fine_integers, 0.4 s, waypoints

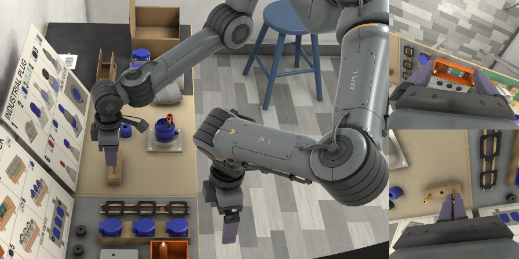R 494 -71 81, 0 0 -100, 18 98 0, 8. L 290 290 212, 0 0 -100, 0 100 0, 94. Base. Camera 573 1152 1271, -18 -73 -66, -98 21 3
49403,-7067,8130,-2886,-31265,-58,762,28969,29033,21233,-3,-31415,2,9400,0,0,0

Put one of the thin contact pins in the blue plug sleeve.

47312,-9029,13303,-2989,-31233,23,0,28964,29016,21266,-11,-31414,-2,9400,-6,-17,1
